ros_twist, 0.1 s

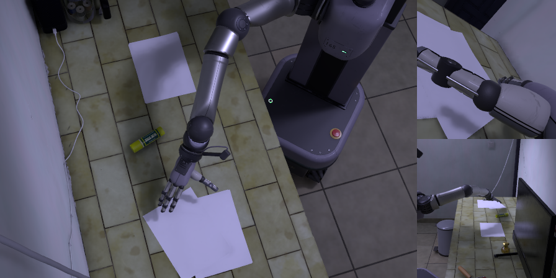R 721 -196 786, 17 10 -98, 98 -7 17, 81, tips 97 9 56, 21 115 88, 4 127 88, -14 116 87. Camera 1119 12 2273, -35 -14 -93, -48 88 5

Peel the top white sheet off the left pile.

twist: {linear: {x: 0.001, y: -0.001, z: -0.005}, angular: {x: 0.00, y: 0.00, z: 0.00}}
gripper: {position: 0.081}
thumb: {thumb_x: 0.000, thumb_y: 0.000, thumb_z: 0.000}
index: {index_x: 0.000, index_y: 0.000, index_z: 0.000}
middle: {middle_x: 0.000, middle_y: 0.000, middle_z: 0.000}
ring: {ring_x: 0.000, ring_y: 0.000, ring_z: 0.000}
